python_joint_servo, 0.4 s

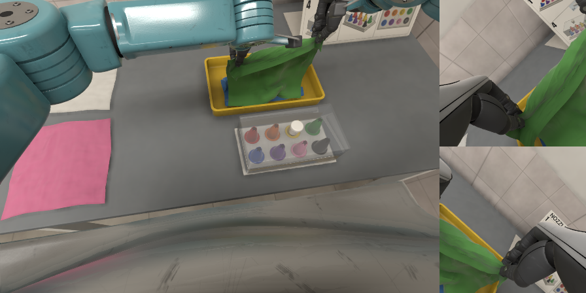R joints 69 65 -61 117 50 -71 52, 523 -303 203, 8 0 -100, 100 -1 8, 0, tips 16 34 124, 22 46 124, 5 44 124. L joints 87 -7 -93 76 40 -82 88, 526 -115 152, 8 0 -100, -100 1 -8, 0, tips 16 -38 125, 21 -50 126, 5 -48 125. Torso joints 333. Base. Head -9 66. Camera 118 -9 546, 40 -6 -91, -15 -99 0
right.servo_j([1.196, 1.135, -1.073, 2.035, 0.865, -1.234, 0.906])
right.gripper.move(0.000)
right.move_thumb(0.016, 0.034, 0.124)
right.move_index(0.022, 0.046, 0.124)
right.move_middle(0.005, 0.044, 0.124)
left.servo_j([1.514, -0.124, -1.630, 1.333, 0.699, -1.435, 1.534])
left.gripper.move(0.000)
left.move_thumb(0.016, -0.038, 0.125)
left.move_index(0.021, -0.050, 0.126)
left.move_middle(0.005, -0.048, 0.125)
torso.move(0.333)
base.move(0.000, 0.000, 0.000)
head.move(-0.150, 1.149)

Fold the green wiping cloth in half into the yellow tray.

right.servo_j([1.199, 1.130, -1.072, 2.025, 0.867, -1.234, 0.900])
right.move_thumb(0.019, 0.064, 0.110)
right.move_index(0.018, 0.026, 0.114)
right.move_middle(0.005, 0.037, 0.119)
left.servo_j([1.515, -0.123, -1.629, 1.327, 0.699, -1.430, 1.529])
left.move_thumb(0.019, -0.073, 0.108)
left.move_index(0.018, -0.027, 0.114)
left.move_middle(0.005, -0.037, 0.119)
head.move(-0.151, 1.149)
